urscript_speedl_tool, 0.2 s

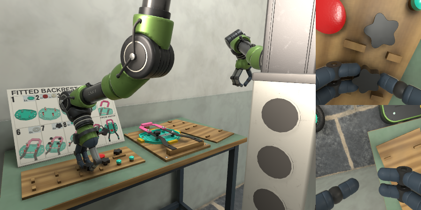R 428 104 1022, 0 100 0, -90 0 -44, 23, tips 0 -20 129, 12 20 131, -12 20 131. L -233 343 628, 1 100 0, 73 -1 -69, 21, tips 0 20 130, 12 -18 131, -12 -19 131. Base. Camera 355, 0 19 98, 100 0 0

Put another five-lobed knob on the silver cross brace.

speedl(in_tool([-0.002, 0.001, 0.000, 0.00, 0.00, 0.00]), a=5) # right
rq_move(208) # right
set_thumb([0.000, 0.000, 0.000]) # right
set_index([0.000, 0.000, 0.000]) # right
set_middle([0.000, 0.000, 0.000]) # right
speedl(in_tool([0.000, 0.000, 0.000, 0.00, 0.00, 0.00]), a=5) # left
rq_move(218) # left
set_thumb([0.000, 0.015, 0.001]) # left
set_index([0.000, -0.006, 0.001]) # left
set_middle([0.000, 0.015, 0.001]) # left
set_base([0.000, 0.000, 0.00])
